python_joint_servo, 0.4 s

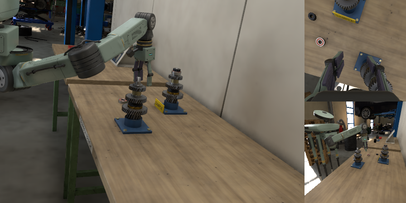R joints 46 110 -69 94 -72 101 -153, 733 57 173, 12 6 -99, 46 -89 0, 65. Torso joints 601. Base. Camera 458 -1205 496, 24 92 -30, 97 -21 14
arm.servo_j([0.800, 1.911, -1.207, 1.638, -1.252, 1.765, -2.672])
arm.gripper.move(0.065)
torso.move(0.601)
base.move(0.000, 0.000, 0.000)

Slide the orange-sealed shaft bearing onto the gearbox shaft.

arm.servo_j([0.630, 1.881, -1.298, 1.691, -1.264, 1.719, -2.578])
